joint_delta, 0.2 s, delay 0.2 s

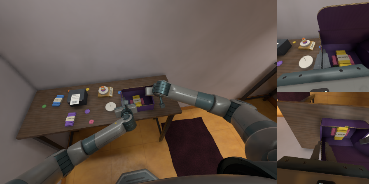R joints 40 39 -63 113 -158 80 69, 631 -197 137, 56 0 -83, 8 100 5, 20. L joints 25 12 -69 96 -34 -76 82, 636 1 101, 89 5 -45, 9 -99 6, 2. Torso joints 886. Base. Camera 130 -14 805, 62 -11 -78, -18 -98 0

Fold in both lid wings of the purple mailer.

R499523551601567581563500 L500498500498499496497498 B500500500
